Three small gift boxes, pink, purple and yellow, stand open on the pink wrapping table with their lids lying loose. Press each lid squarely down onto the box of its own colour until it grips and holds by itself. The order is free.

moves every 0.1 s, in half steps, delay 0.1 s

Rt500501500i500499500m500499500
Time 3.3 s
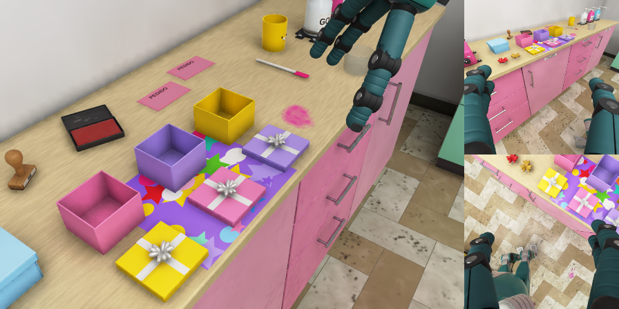C541 R530555346459591494499506600126t500425646i512574647m488574647e600546389 L520591223476526594597507523126t500575645i512426647m488426647e572639153

R496508505500502500500t500505500i500495500m500495500
R493518512500506500500
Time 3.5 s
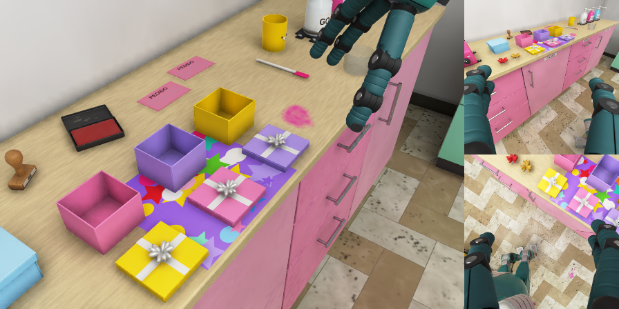C541 R530555346459591494499506600126t500426646i512573647m488573647e600546389 L520591223476526594597507523126t500575645i512426647m488426647e572639153

R485536524502510501500t500504501i500498501m500498501
R476554535502514501500t500512503i500492502m500492502
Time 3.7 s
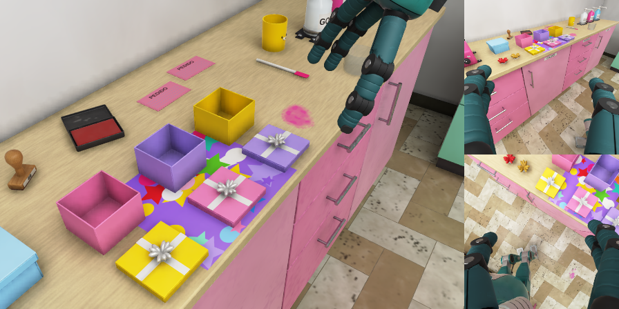C541 R529558348459591496502506600122t500430646i512569647m488569647e600546389 L520591223476526594597507523126t500575645i512426647m488426647e572639153

R472568544503518500500t500503501i500497501m500497501e513526513
R468574549504522501500t500508502i500493501m500493501e507528514
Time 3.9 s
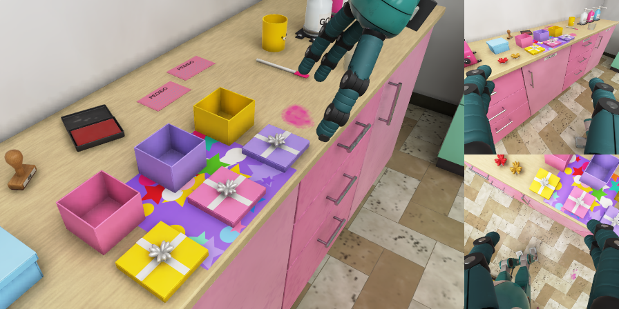C541 R526565353459591499508505600114t500435648i512566648m488566648e603548390 L520591223476526594597507523126t500575645i512426647m488426647e572639153

R461572554503522503500t500495498i500504498m500504498e503526513
R456564560503522503500t500495498i500504498m500504498e498516509
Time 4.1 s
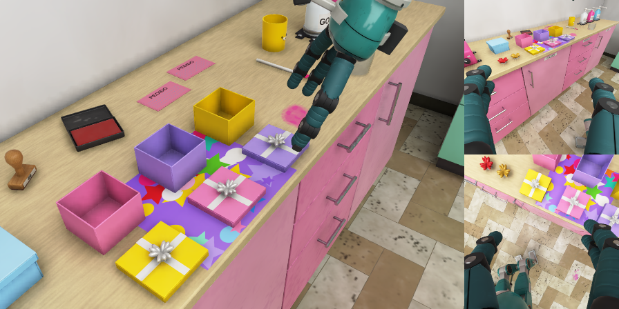C541 R522573358458591503516504599109t500437648i512564648m488564648e603551392 L520591223476526594597507523126t500575645i512426647m488426647e572639153

R453564560503522503500
R455568558504522501500
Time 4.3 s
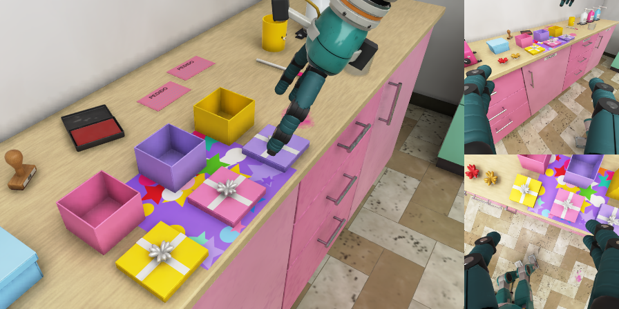C541 R517580365458590507524504597118t500432646i512567647m488567647e603553393 L520591223476526594597507523126t500575645i512426647m488426647e572639153

R458572554504520501500
R461576551503520503500
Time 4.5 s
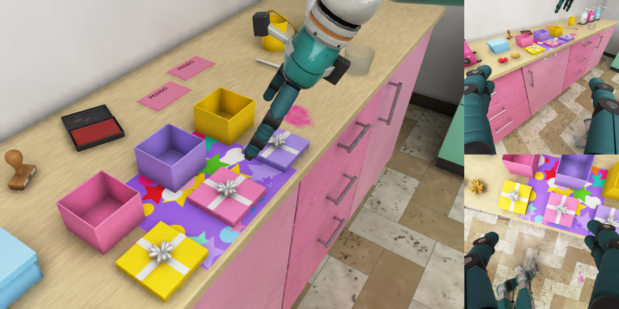C541 R512587371459590512532502595120t500431646i512568647m488568647e603553393 L520591223476526594597507523126t500575645i512426647m488426647e572639153

R466582547502520501500
R472586544502518501500t500499500
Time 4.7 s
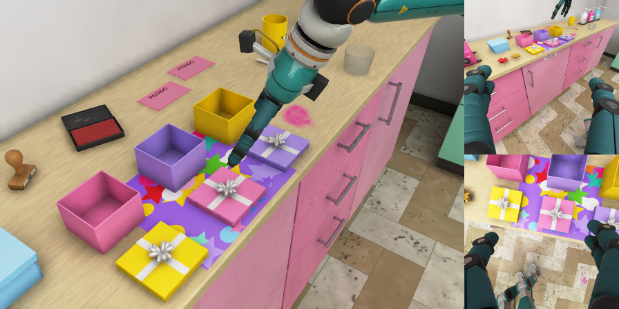C541 R508596377459590515539502592120t500431646i512568647m488568647e602552392 L520591223476526594597507523126t500575645i512426647m488426647e572639153

R477590538503518503500e479502503
R482592534503520503500e475506505
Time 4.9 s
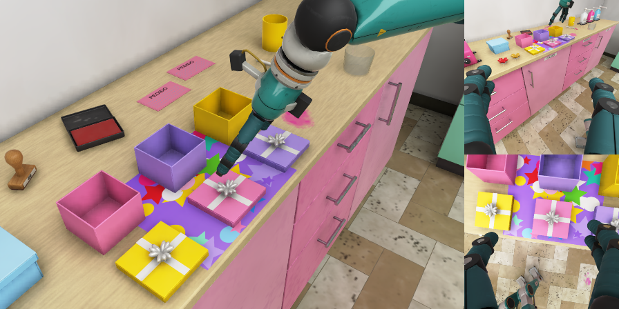C541 R505605381460590518544501590121t500430646i512568647m488568647e600552392 L520591223476526594597507523126t500575645i512426647m488426647e572639153

R487590531504518501500
R491584526504516501500
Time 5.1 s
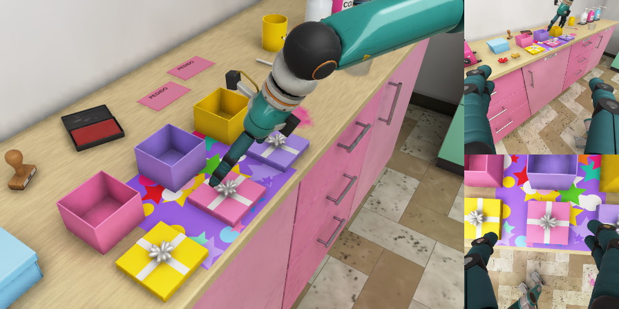C541 R503616385461590522551501586121t500430646i512568647m488568647e597552393 L520591223476526594597507523126t500575645i512426647m488426647e572639153

R496568517502514501500
R498548512502510501500
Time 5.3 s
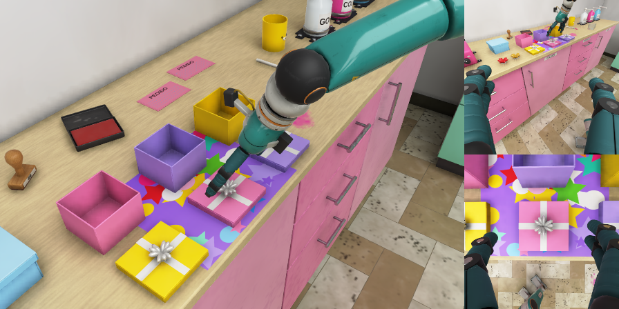C541 R502624388462589525556500583121t500430646i512568647m488568647e594553393 L520591223476526594597507523126t500575645i512426647m488426647e572639153

R501526506
R499508502500502500500
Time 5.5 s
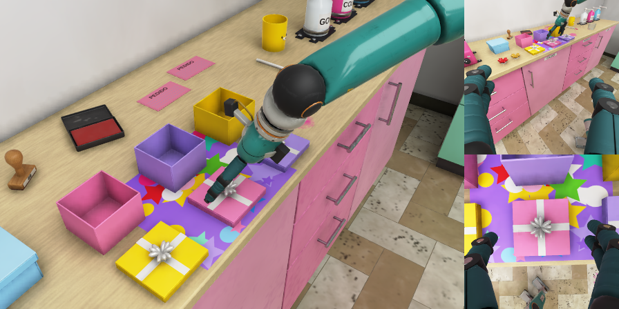C541 R502629389463589527558500581121t500430646i512568647m488568647e592553393 L520591223476526594597507523126t500575645i512426647m488426647e572639153

hold
R500500500
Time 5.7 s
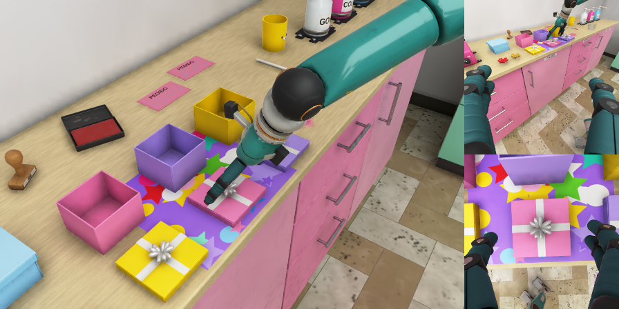C541 R502629389463589527559500581121t500430646i512568647m488568647e591553394 L520591223476526594597507523126t500575645i512426647m488426647e572639153

hold
R499502502498500499500
R496506505495500493500
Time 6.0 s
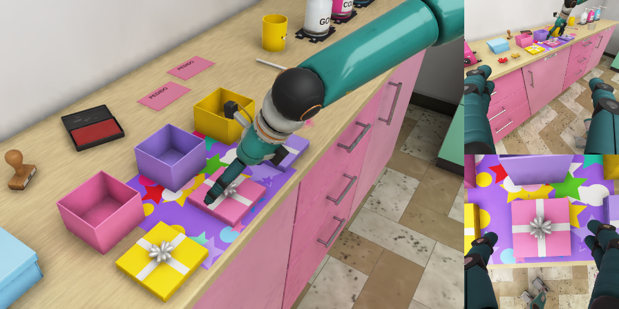C541 R502629389463589527559500581121t500430646i512568647m488568647e591553394 L520591223476526594597507523126t500575645i512426647m488426647e572639153

R492514506490500487500
R486524507485500480500
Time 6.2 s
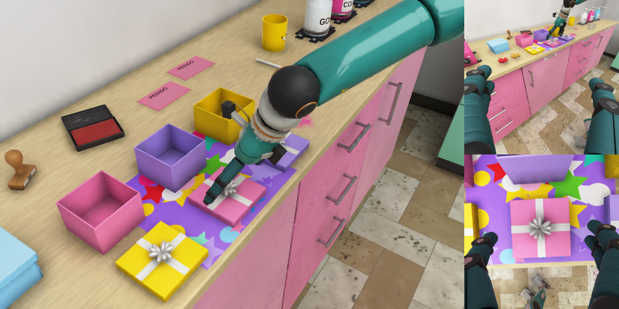C541 R501630389466591525559500581121t500430646i512568647m488568647e590553394 L520591223476526594597507523126t500575645i512426647m488426647e572639153

R485530509483500476500
R485532509482500475500
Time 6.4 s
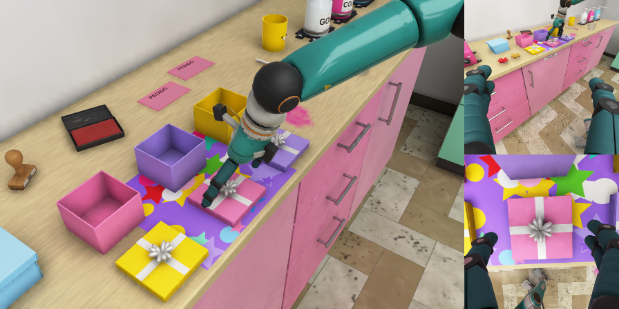C541 R500633390474595519559500581121t500430646i512568647m488568647e586555394 L520591223476526594597507523126t500575645i512426647m488426647e572639153

R489528507485500477500
R495522503488500483500
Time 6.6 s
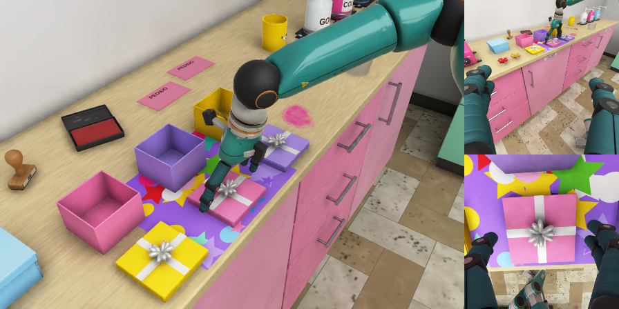C541 R499637391483598512559500581121t500430646i512568647m488568647e581558395 L520591223476526594597507523126t500575645i512426647m488426647e572639153

R497518500492500488500
R497518500
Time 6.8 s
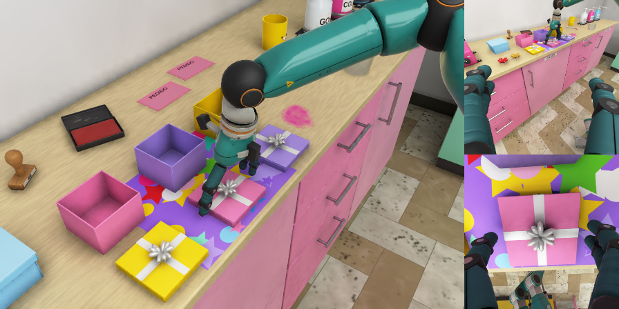C541 R499639391488599508559500581121t500430646i512568647m488568647e577560395 L520591223476526594597507523126t500575645i512426647m488426647e572639153

R500514500
R500506500500500500500
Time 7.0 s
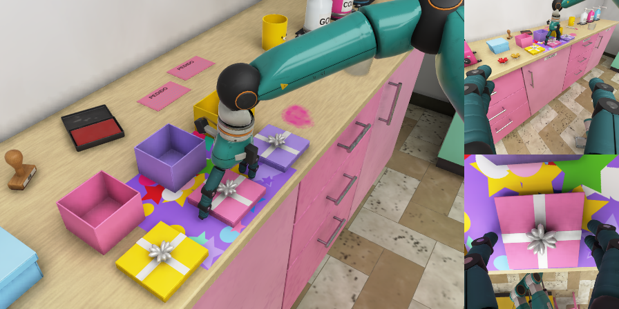C541 R498641391490599507559500581121t500430646i512568647m488568647e575561395 L520591223476526594597507523126t500575645i512426647m488426647e572639153

hold
R500500500
Rt500501500i500499500m500499500
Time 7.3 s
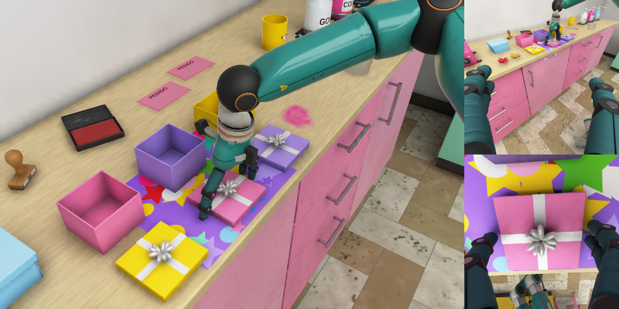C541 R498641391490599507559500581121t500430646i512568647m488568647e575561395 L520591223476526594597507523126t500575645i512426647m488426647e572639153

R500502500t500509500i500491500m500491500
Rt500512500i500488500m500488500
R499502502t500510500i500490500m500490500
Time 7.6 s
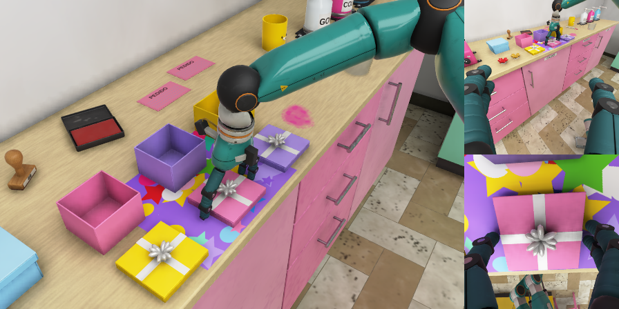C541 R498642391490599507559500581111t500435646i512563647m488563647e575561395 L520591223476526594597507523126t500575645i512426647m488426647e572639153

R499502502t500503500i500500499m500500499
R497492497t500507502i500493501m500493501
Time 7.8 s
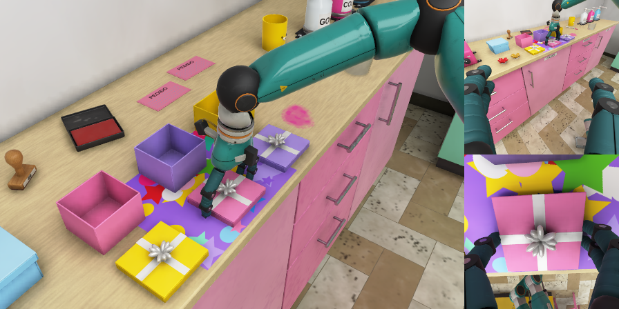C541 R498642391490599507559500581105t500438645i512559646m488559646e575561395 L520591223476526594597507523126t500575645i512426647m488426647e572639153

R491476492t500518503i500484502m500484502
R480456481t500526502i500476502m500477502
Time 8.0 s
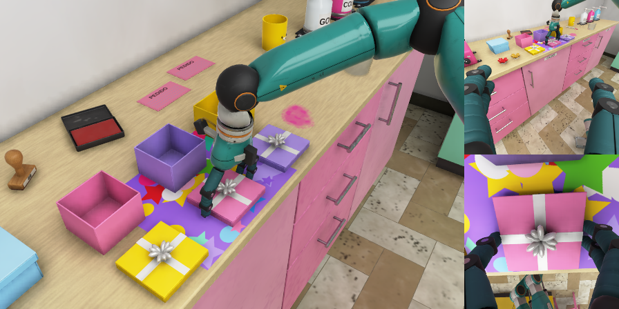C541 R498640391490599507559500581104t500438646i512559646m488559646e575561395 L520591223476526594597507523126t500575645i512426647m488426647e572639153

R467438468t500527502i500479502
R453430456t500530499i500476500m500476500
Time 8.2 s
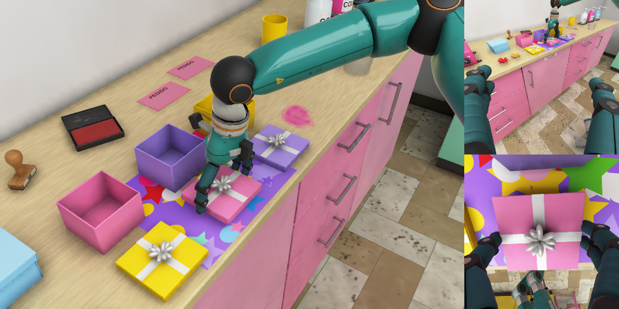C541 R495635388490599507559500581102t500438646i512557647m488557647e574561395 L520591223476526594597507523126t500575645i512426647m488426647e572639153

R441434449t500530500i500478500m500478500
R427446450500498500500t500528500
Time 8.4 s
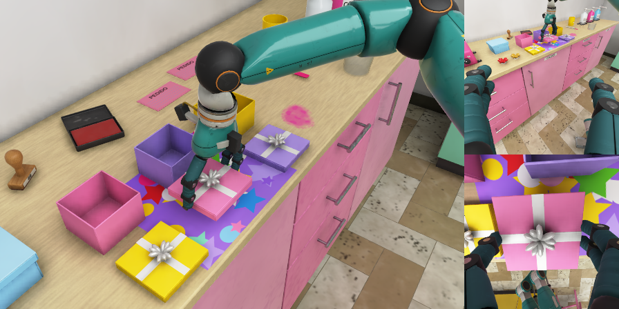C541 R490627383490599507559500581102t500438646i512557647m488557647e570563394 L520591223476526594597507523126t500575645i512426647m488426647e572639153

R415456456t500527500i500479500m500479500
R405468464t500525501i500481501m500481501
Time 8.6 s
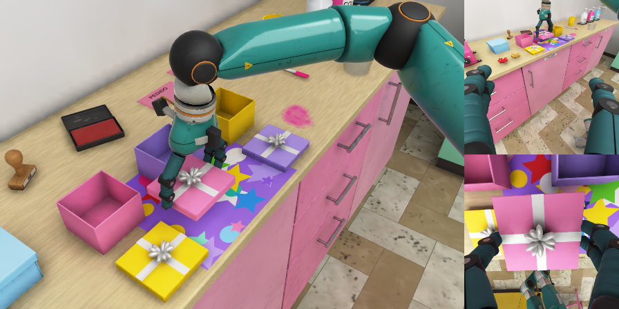C541 R481622378490599507558500581102t500438646i512557647m488557647e562566393 L520591223476526594597507523126t500575645i512426647m488426647e572639153

R398480473t500523501i500482501m500482501
R399490484t500522502i500484501m500484501
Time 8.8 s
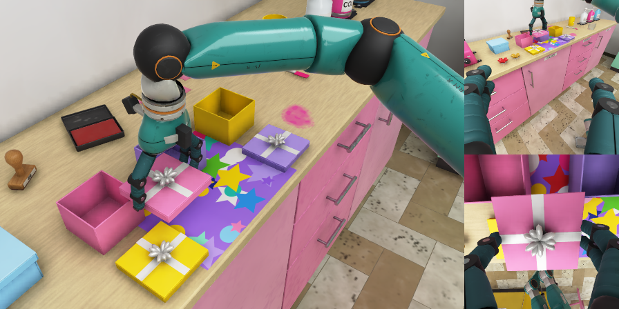C541 R471618374490599506558500581102t500438646i512557647m488557647e551570388 L520591223476526594597507523126t500575645i512426647m488426647e572639153

R401498494t500520502
R421502502i500485501m500485501
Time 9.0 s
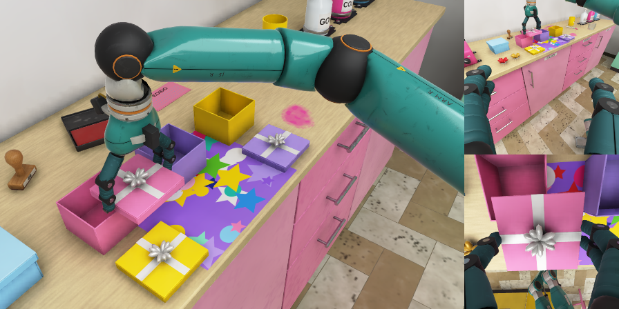C541 R460618373491599506558500581102t500438646i512557647m488557647e541573382 L520591223476526594597507523126t500575645i512426647m488426647e572639153

R444506506503500503500t500519502i500486501m500486501
R469504506
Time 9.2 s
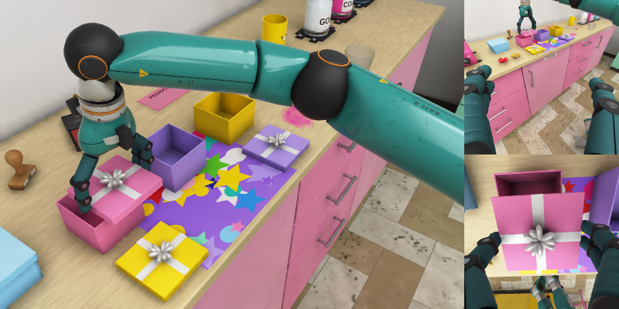C541 R452618373491599506558500581102t500438646i512557647m488557647e532575374 L520591223476526594597507523126t500575645i512426647m488426647e572639153

hold
R497500503
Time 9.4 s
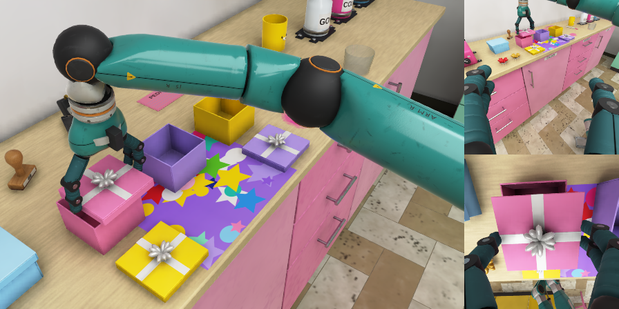C541 R450619373490599507558500581102t500438646i512557647m488557647e529575370 L520591223476526594597507523126t500575645i512426647m488426647e572639153

hold
hold
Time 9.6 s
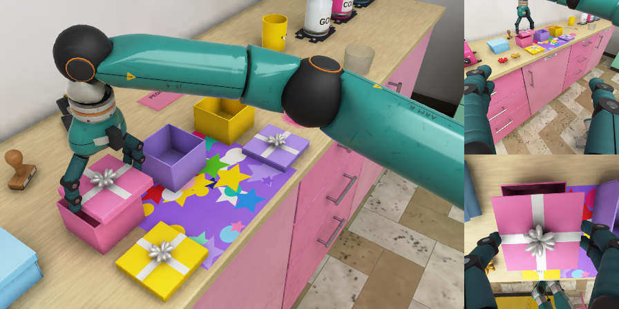C541 R450619373490599507558500581102t500438646i512557647m488557647e529575370 L520591223476526594597507523126t500575645i512426647m488426647e572639153

R490502502
R478504508
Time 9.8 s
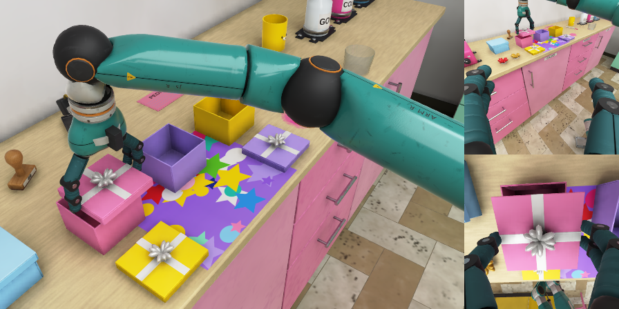C541 R449619374490599507558500581102t500437646i512557647m488557647e529575370 L520591223476526594597507523126t500575645i512426647m488426647e572639153

R472514508
R476524507
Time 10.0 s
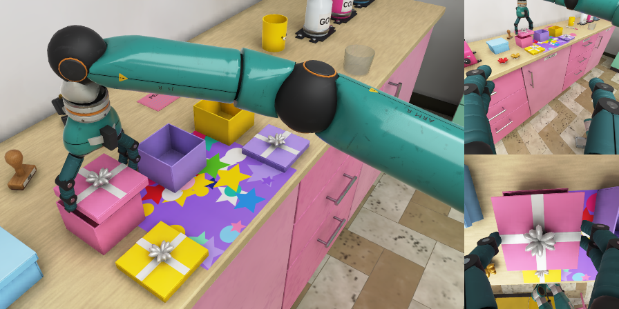C541 R447619374490599507558500581102t500437646i512557647m488557647e526576367 L520591223476526594597507523126t500575645i512426647m488426647e572639153

R486530504
R495526503
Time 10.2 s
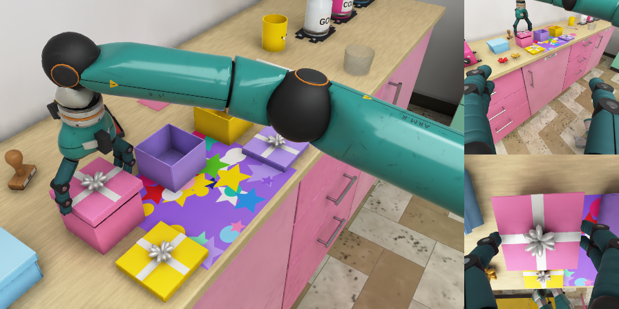C541 R445622375490599507558500581102t500437646i512557647m488557647e524577364 L520591223476526594597507523126t500575645i512426647m488426647e572639153

R499520502
R500518500
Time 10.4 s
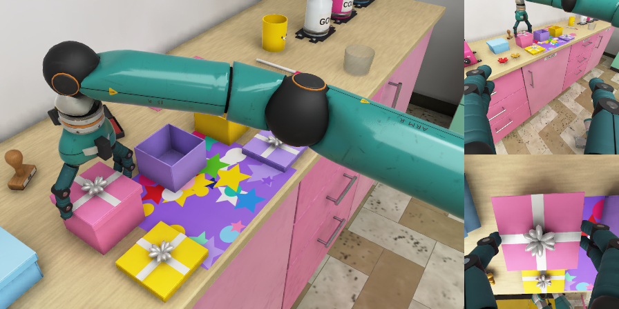C541 R444625375490599507558500581102t500437646i512557647m488557647e523578363 L520591223476526594597507523126t500575645i512426647m488426647e572639153

R500518500
R500514500
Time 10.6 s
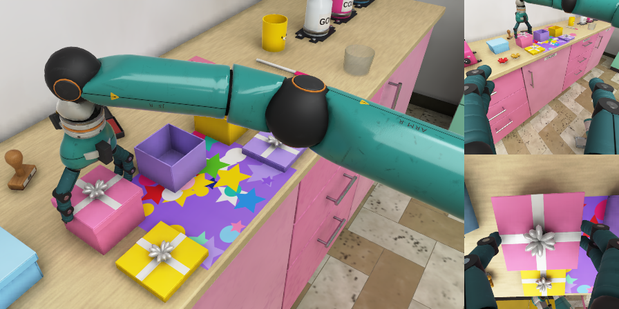C541 R444627375490599507558500581102t500437646i512557647m488557647e524579364 L520591223476526594597507523126t500575645i512426647m488426647e572639153

R500510500
R500512500
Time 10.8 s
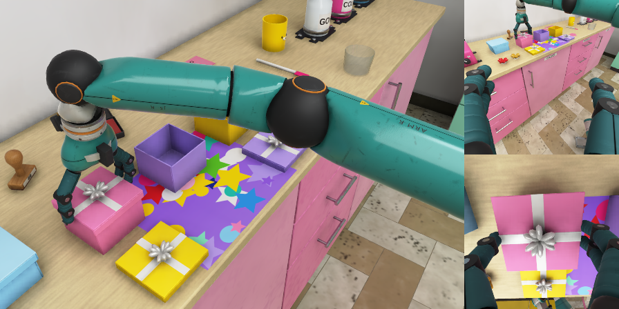C541 R444628375490599507558500581102t500438646i512557647m488557647e524579364 L520591223476526594597507523126t500575645i512426647m488426647e572639153

hold
R500502500500500500500
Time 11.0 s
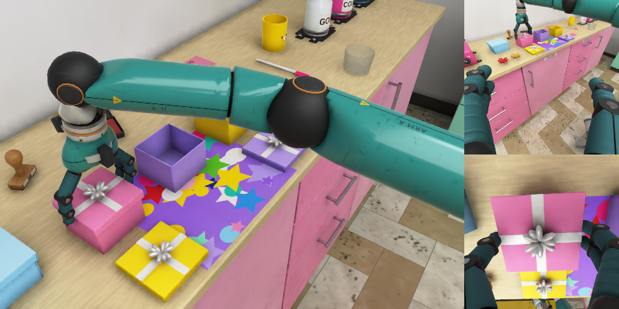C541 R444628375489599507558501581102t500438646i512557647m488557647e524580364 L520591223476526594597507523126t500575645i512426647m488426647e572639153

R500492500
R500482500
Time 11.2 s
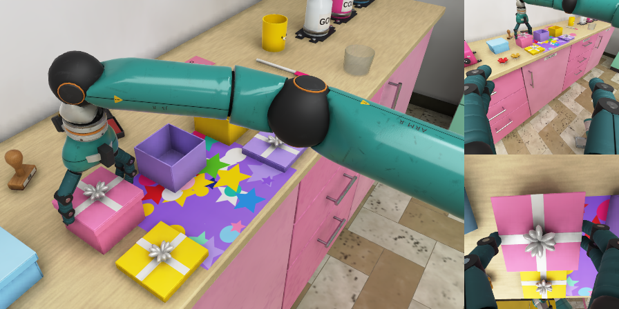C541 R444628375489599507558501581102t500438646i512557647m488557647e524580365 L520591223476526594597507523126t500575645i512426647m488426647e572639153

R500476500t500520502
R500480500
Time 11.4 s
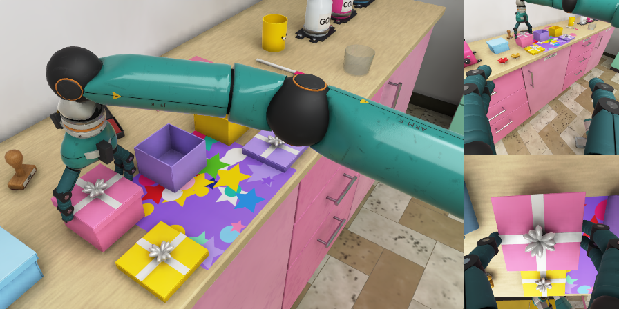C541 R444626375489599507558501581102t500438646i512557647m488557647e524579365 L520591223476526594597507523126t500575645i512426647m488426647e572639153

R500488500
hold
